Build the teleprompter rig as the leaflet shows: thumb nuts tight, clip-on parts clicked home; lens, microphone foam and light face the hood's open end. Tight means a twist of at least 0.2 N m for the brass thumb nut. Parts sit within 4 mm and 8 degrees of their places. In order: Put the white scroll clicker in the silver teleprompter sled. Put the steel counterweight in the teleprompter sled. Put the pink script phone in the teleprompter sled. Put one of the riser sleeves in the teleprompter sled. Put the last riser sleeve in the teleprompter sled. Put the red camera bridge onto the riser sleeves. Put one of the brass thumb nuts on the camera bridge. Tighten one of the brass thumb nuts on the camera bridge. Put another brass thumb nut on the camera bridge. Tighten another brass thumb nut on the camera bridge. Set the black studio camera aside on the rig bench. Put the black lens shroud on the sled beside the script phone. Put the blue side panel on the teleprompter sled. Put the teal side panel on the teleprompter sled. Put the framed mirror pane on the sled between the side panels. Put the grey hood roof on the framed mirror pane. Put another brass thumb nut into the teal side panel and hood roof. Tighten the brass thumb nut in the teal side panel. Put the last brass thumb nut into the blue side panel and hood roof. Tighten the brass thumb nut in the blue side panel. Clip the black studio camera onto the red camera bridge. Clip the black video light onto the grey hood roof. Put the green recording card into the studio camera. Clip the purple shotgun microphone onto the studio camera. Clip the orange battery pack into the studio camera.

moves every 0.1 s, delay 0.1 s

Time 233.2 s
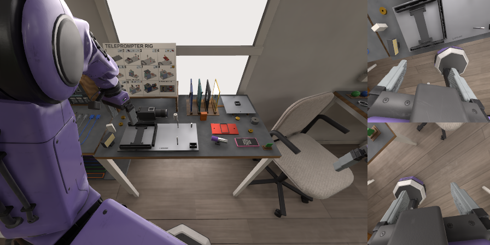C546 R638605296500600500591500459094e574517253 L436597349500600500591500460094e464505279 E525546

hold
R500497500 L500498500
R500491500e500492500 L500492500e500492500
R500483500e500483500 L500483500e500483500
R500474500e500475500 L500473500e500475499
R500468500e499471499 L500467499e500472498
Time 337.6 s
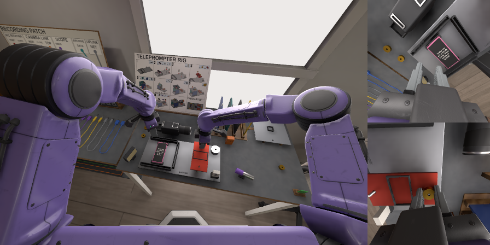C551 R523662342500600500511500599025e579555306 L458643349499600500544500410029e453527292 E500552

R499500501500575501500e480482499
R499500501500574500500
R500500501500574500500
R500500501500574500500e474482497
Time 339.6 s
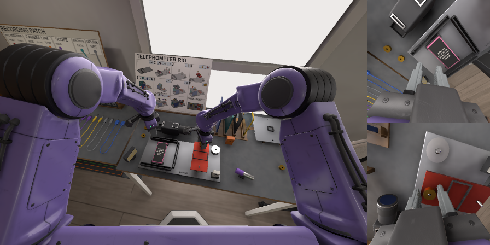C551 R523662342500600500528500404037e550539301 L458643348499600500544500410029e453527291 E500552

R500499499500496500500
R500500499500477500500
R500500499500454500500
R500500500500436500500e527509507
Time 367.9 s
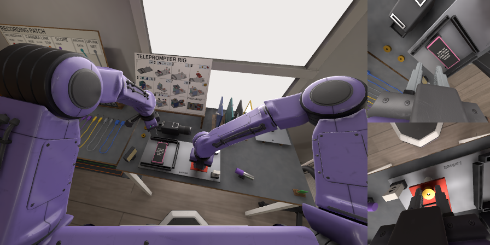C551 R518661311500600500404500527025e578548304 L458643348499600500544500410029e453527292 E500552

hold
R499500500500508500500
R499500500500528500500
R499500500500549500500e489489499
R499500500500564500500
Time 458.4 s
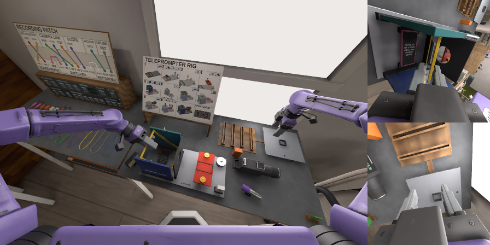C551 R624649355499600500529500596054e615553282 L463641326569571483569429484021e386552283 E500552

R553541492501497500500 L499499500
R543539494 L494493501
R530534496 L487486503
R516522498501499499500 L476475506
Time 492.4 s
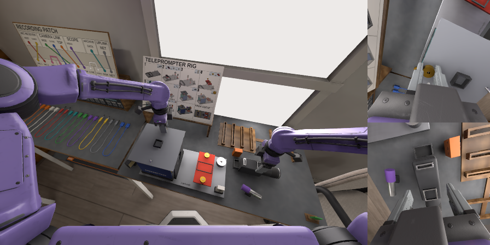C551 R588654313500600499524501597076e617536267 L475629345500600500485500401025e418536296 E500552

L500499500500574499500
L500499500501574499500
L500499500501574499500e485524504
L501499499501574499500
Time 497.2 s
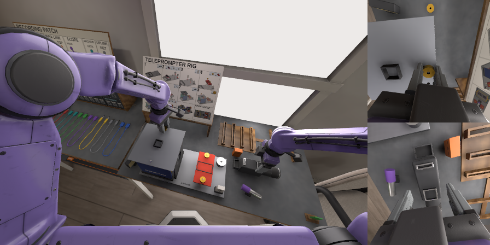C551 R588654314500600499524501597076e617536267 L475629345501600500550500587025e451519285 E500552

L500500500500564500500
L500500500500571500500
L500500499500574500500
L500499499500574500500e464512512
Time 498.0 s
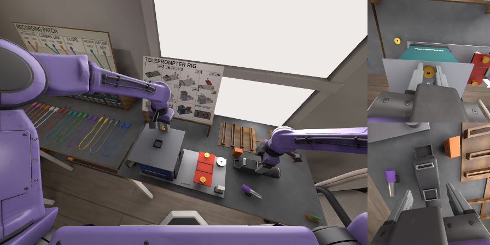C551 R588654313500600499524501597076e617536267 L475629344500600500584500446025e430526292 E500552

L500499500500574499500e469522510
L500499500500575500500
L500499500500575500500
L500499500500574500500e475525508
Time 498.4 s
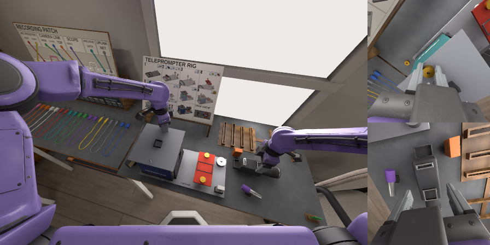C551 R588654314500600499524501597076e617536267 L475629345500600500516500401025e421533295 E500552

L500499500500574499500
L500499499500574499500
L500499500500574499500e480525506
L500499499501574499500
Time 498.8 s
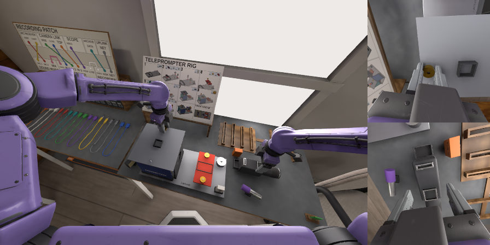C551 R588654314500600499524501597076e617536267 L475629345500600500447500415025e416539297 E500552

L500499500501574499500
L500499500501575499500e486524504
L501499500500575500500
L501499500500571500500e489524503
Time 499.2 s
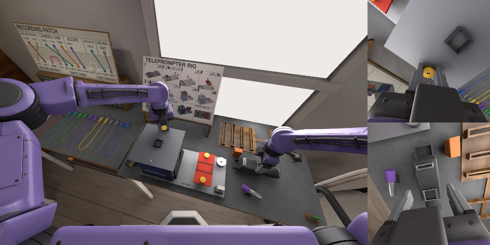C551 R588655314500600499524501597076e617536267 L475629345500600500402500483025e410546298 E500552

L501499500500551499500
L500499500500529499500
hold
hold
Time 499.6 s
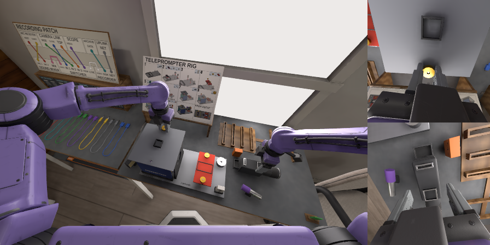C551 R588654313500600499524501597076e617536267 L475629345500600500407500536025e408553299 E500552

hold
hold
L500499499500500499511
hold
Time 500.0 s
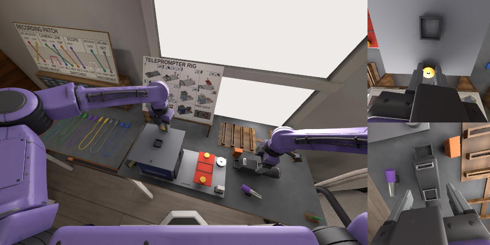C551 R588654314500600499524501597076e617536267 L475629345500600500407500538028e408553299 E500552

hold
L500500500
L500500500500487500500
L500500500500465500500
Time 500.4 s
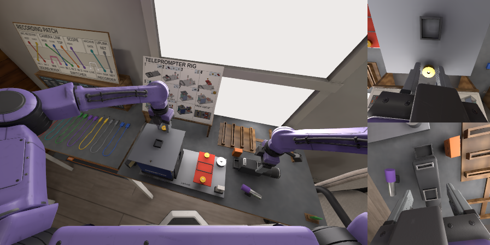C551 R588654314500600499524501597076e617536267 L475629345501600500407501538036e407553299 E500552

L500500500500444501500e508483498
L500500500500432500500
L500500500500427500500
L499500500500426500500e513477496
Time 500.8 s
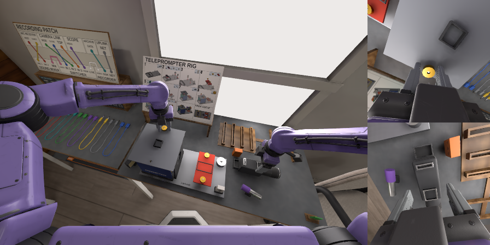C551 R588654314500600499524501597076e617536267 L475629345500600500402500480036e409548299 E500552

L500500500499425500500
L500500500499425500500
L500499500499425500500e518477495
L500499500499426500500
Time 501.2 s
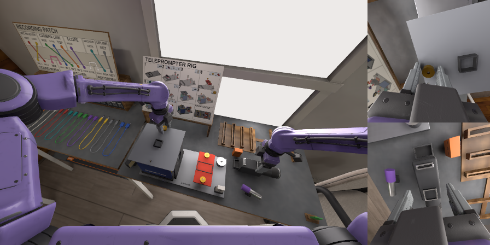C551 R588654314500600499524501597076e617536267 L475629345501600500449500414036e414541297 E500552

L499499500500426500500
L499500500500426501500e523477493
L499500500499426501500
L500500500499425500500
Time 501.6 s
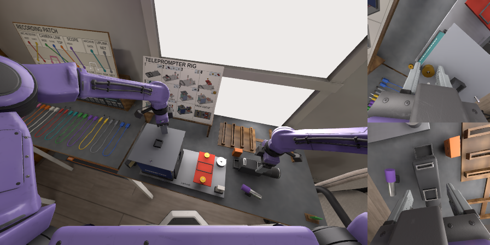C551 R588654314500600499524501597076e617536267 L475629345500600500530500404036e421533295 E500552

L500500500500425500500
L500499500500425500500e530481489
L499499500500426500500
L500499500500426500500
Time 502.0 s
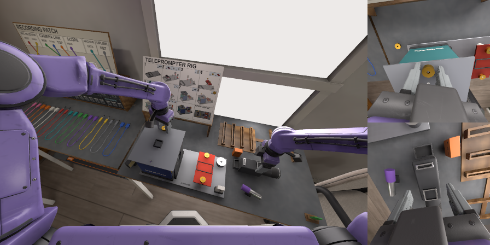C551 R588654314500600499524501597076e617536267 L475629345500600500591500458036e430526292 E500552

L500500500500426500500
L500500500500426500500e532489489
L499500500500426500500
L499500500500426500500
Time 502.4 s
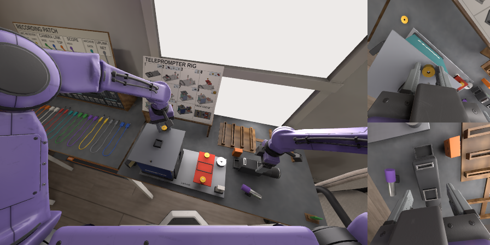C551 R588654314500600499524501597076e617536267 L475629345500600500592500539036e441521289 E500552

L499500500499438500500
L500500500500460500500
hold
hold
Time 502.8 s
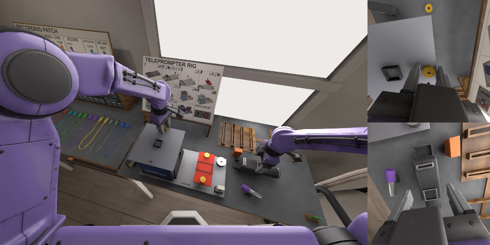C551 R588654314500600499524501597076e617536267 L475629345500600500551500586036e450520286 E500552

L499500500500499500463
hold
hold
hold
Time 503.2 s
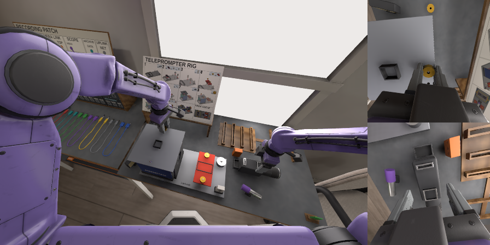C551 R588654314500600499524501597076e617536267 L475629345500600500548500588026e451519285 E500552

L500499500500513500500
L500499500500535500500
L500499500500556500500
L500499500500568500500e466507512
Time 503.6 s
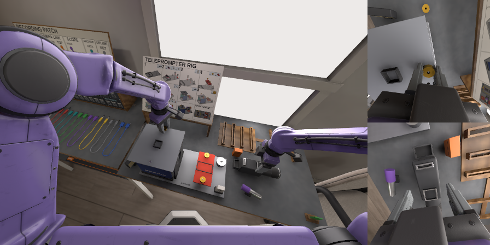C551 R588654314500600499524501597076e617536267 L475629344500600500565500576026e449520286 E500552

L500499500500573500500
L500499500500574499500
L500499500500574499500
L500499500500574499500
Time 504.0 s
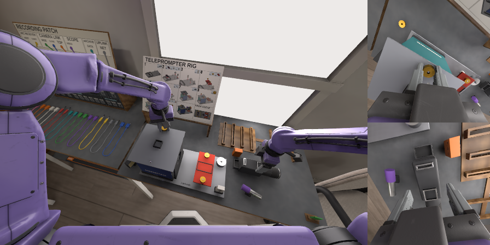C551 R588654314500600499524501597076e617536267 L475629344500600500600500505026e439522289 E500552

L500499500500574499500e466518511
L500499500500574499500
L500499500500574499500
L500499500500574499500e470522510
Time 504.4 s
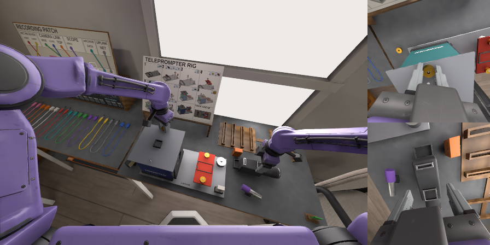C551 R588654314500600499524501597076e617536267 L475629345500600500571500430026e428527293 E500552

L500499499500575500500
L500499499500575500500
L500499499500574499500e476525507
L500499499500574499500
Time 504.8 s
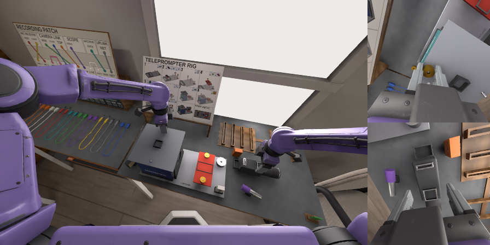C551 R588655313500600499524501597076e617536267 L475629345500600500496500400026e420534296 E500552

L500499500500574499500
L500499500500575500500e481526505
L500499500500574500500
L500499499500574500500
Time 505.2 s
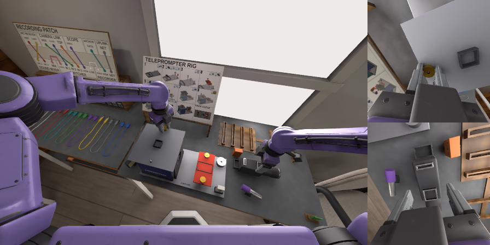C551 R588654314500600499524501597076e617536267 L475629345500600500423500436026e413542298 E500552

L500499499500574499500
L500499499501575499500e488524503
L501499499500562499500
L500499500500540500500
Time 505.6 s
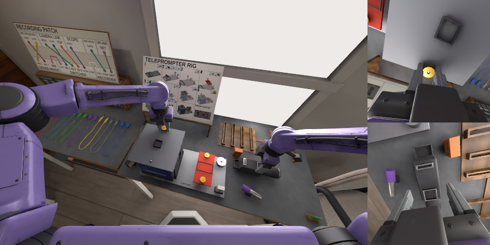C551 R588654314500600499524501597076e617536267 L475629344500600500402500522026e408551299 E500552

hold
hold
hold
hold
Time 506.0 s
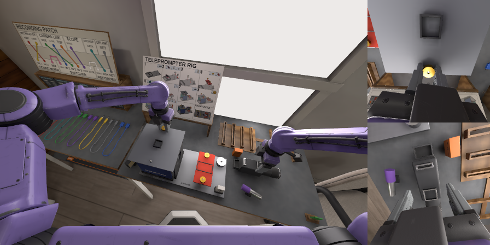C551 R588654314500600499524501597076e617536267 L475629345500600500407500537026e408553299 E500552

L501499499500500499511
hold
L500499499
hold
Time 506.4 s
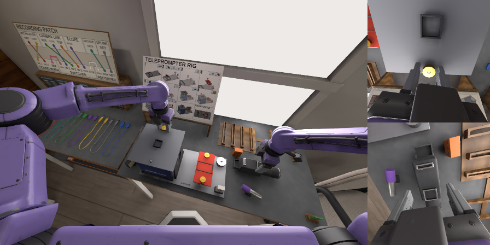C551 R588654314500600499524501597076e617536267 L475629345500600500407500537037e408553299 E500552

L499500500500497500500
L500500500500479500500
L500500500500459500500e505489499
L500500500500443500500
L500500499500436500500
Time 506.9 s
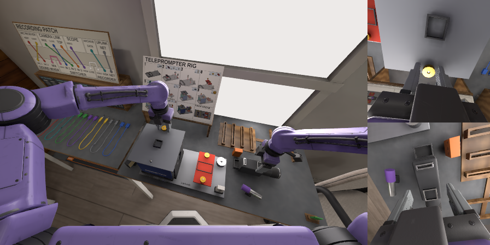C551 R588654314500600499524501597076e617536267 L475629345501600500402501520037e408551299 E500552

L500500500500433500500e510480497
L500500500499432500500
L500500500499432500500
L499500500499433500500e515479496
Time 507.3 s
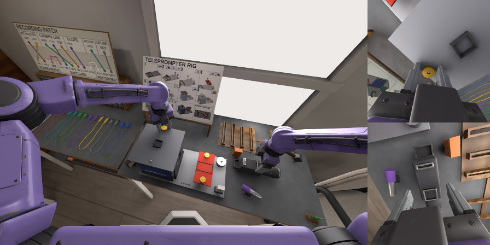C551 R588654314500600499524501597076e617536267 L475629345501600501413501450037e411545298 E500552

L500499500500433501500
L500499500500433500500e516480495
L500499500500433500500
L499500500499433500500
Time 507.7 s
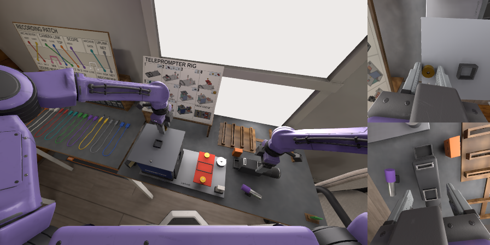C551 R588654314500600499524501597076e617536267 L475629345500600500471500404037e417537297 E500552

L499500500499433500500
L499500500499432500500e523480493
L500500500500432500500
L500500500500436500500
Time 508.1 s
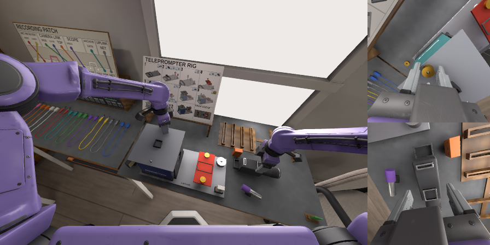C551 R588654314500600499524501597076e617536267 L475629345500600500545500410037e423531294 E500552

L500499500500454500500
L500499500500474500500
hold
L500500500500498500463
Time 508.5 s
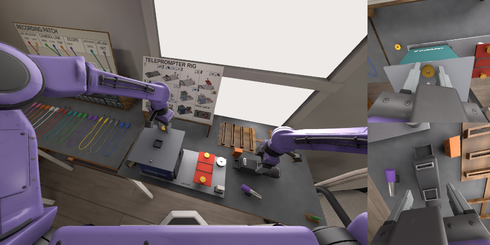C551 R588654314500600499524501597076e617536267 L475629345500600500586500450037e430526292 E500552

hold
hold
L500500500
L500500500500504500500e496503502
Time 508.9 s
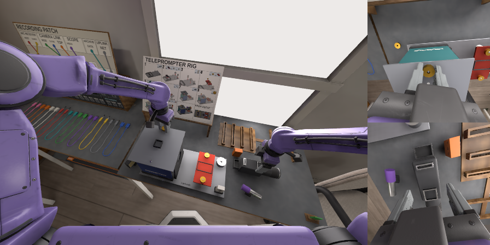C551 R588654314500600499524501597076e617536267 L475629345501600500587500451026e430526292 E500552

L500500500500522500500e488508504
L500500500500544500500
L500500500500562500500
L500500500500570500500e474521509
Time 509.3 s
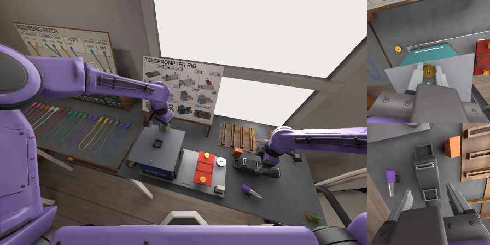C551 R588654314500600500524501597076e617536267 L475629345500600500577500436026e427528293 E500552

L500500500500572500500
L500500500501572500500
L500500500501572499500e477524507
L500500500501572499500
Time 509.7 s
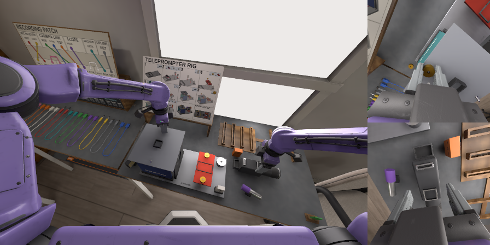C551 R588654314500600499524501597076e617536267 L475629345500600500508500400026e420534296 E500552

L500500500500572499500e480526506
L501500500500572500500
L501500500500572500500
L501500500501570499500e485524504
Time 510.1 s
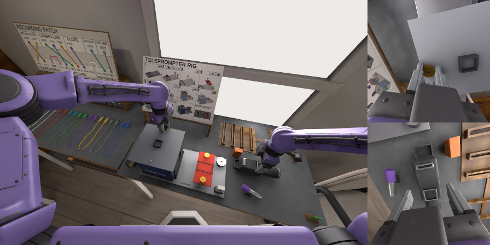C551 R588654314500600499524501597076e617536267 L475629345500600500434500425026e413542298 E500552

L500500500500557499500
L500500500500542499500
L500500500500528499500
L500500500500519499500
